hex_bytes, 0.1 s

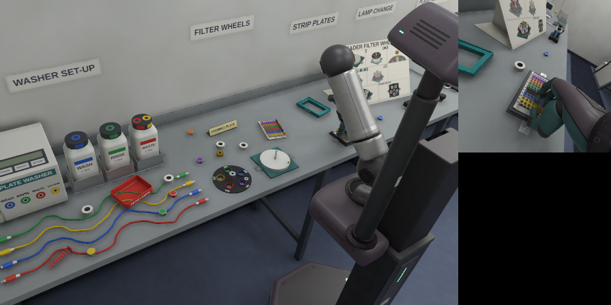R 562 987 1331, -13 97 18, 84 1 54, 5, tips 17 32 107, 18 60 108, 7 45 62, -10 43 55, -22 41 51. Base. Camera 1007, 4 64 76, 100 -6 0

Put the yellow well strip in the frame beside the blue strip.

801801805800800800FFF800800800800800800800800800800800800800800800800800800
